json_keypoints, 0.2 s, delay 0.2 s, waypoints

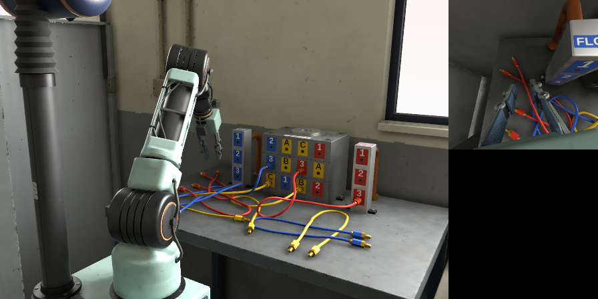R 674 307 118, 49 15 -86, 31 -95 1, 34. Base. Camera -515 -555 474, 81 55 -23, 56 -83 0
{"arm": {"points": [615.4, 288.6, 221.0, 665.4, 332.5, 117.6, 682.0, 281.3, 117.9]}, "base": [0.0, 0.0, 0.000]}

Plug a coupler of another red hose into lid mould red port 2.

{"arm": {"points": [691.5, 326.5, 189.3, 737.6, 375.5, 86.4, 758.6, 326.0, 86.3]}, "base": [0.1, 0.4, 0.000]}
